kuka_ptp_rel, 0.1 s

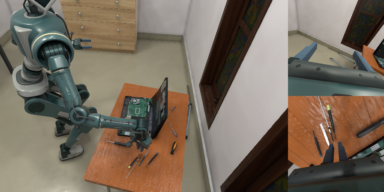R joints 0 46 17 64 43 -83 -58, 316 -617 64, 0 -1 -100, -46 89 0, 14. L joints -44 30 14 109 -14 22 -132, 356 358 188, 97 -25 -8, -24 -97 8, 110. Torso joints 257. Base. Camera 15 -1109 1069, 37 60 -71, 88 -48 5

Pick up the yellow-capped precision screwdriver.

R: PTP_REL {A1 1.13, A2 -0.96, A3 -1.16, A4 -1.76, A5 -0.80, A6 1.51, A7 0.07}
R: GRIP(9.7)
